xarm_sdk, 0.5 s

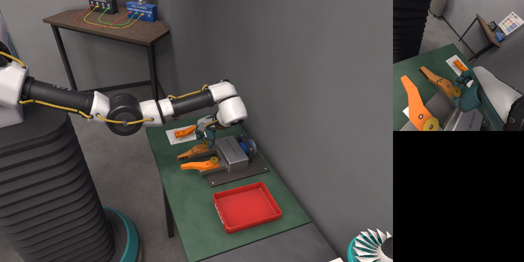R 561 -269 78, 1 0 -100, -14 99 0, 23, tips 17 28 124, 24 66 125, 6 65 124, -10 43 56, -22 42 51. Base. Camera 180 -894 751, 37 67 -65, 88 -47 1
arm.set_servo_cartesian([560.8, -268.6, 77.9, -180.0, 0.4, -172.0])
arm.set_gripper_position(203)
arm.move_thumb(16.7, 27.5, 123.7)
arm.move_index(24.1, 65.6, 125.0)
arm.move_middle(5.8, 65.2, 124.5)
arm.move_ring(-10.3, 42.8, 55.6)
arm.move_little(-22.1, 42.0, 50.5)
base.move(0.0, 0.0, 0.0)

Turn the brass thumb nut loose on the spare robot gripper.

arm.set_servo_cartesian([559.4, -268.4, 77.6, -179.7, -0.1, -214.9])
arm.set_gripper_position(252)
arm.move_thumb(16.4, 25.2, 123.6)
arm.move_index(24.1, 69.1, 124.9)
arm.move_middle(5.8, 68.3, 124.5)
arm.move_ring(-10.6, 42.2, 56.3)
arm.move_little(-21.7, 42.1, 50.4)
base.move(0.0, 0.2, 0.0)
